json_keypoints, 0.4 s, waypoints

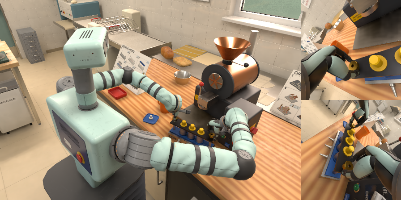R 504 -251 126, 0 0 -100, 26 97 0, 13, tips 14 22 104, 13 58 105, 5 37 53. L 476 -32 127, -1 -1 -100, -81 -59 1, 13, tips 13 -22 104, 14 -59 105, 5 -37 54. Base. Camera -247 -559 870, 58 58 -57, 70 -71 -1
{"right": {"points": [504.1, -251.0, 246.2, 499.7, -267.4, 126.3, 508.3, -235.5, 126.2], "thumb": [14.5, 22.3, 104.2], "index": [13.2, 58.3, 105.3], "middle": [5.2, 37.4, 53.4]}, "left": {"points": [476.7, -30.8, 246.9, 462.8, -41.6, 127.1, 489.2, -22.5, 126.8], "thumb": [13.3, -22.4, 103.9], "index": [13.7, -58.5, 104.9], "middle": [5.0, -36.8, 54.2]}, "base": [0.0, 0.0, 0.000]}

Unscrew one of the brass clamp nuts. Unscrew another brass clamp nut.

{"right": {"points": [504.8, -250.7, 246.3, 501.7, -268.4, 126.2, 507.2, -232.2, 126.3], "thumb": [14.7, 19.4, 104.2], "index": [13.1, 60.8, 105.5], "middle": [5.2, 37.5, 53.3]}, "left": {"points": [476.1, -30.7, 247.8, 462.8, -42.4, 127.8, 489.5, -18.6, 127.9], "thumb": [12.3, -20.3, 104.1], "index": [13.5, -61.6, 105.0], "middle": [5.0, -36.8, 54.8]}, "base": [-0.1, 0.0, 0.000]}
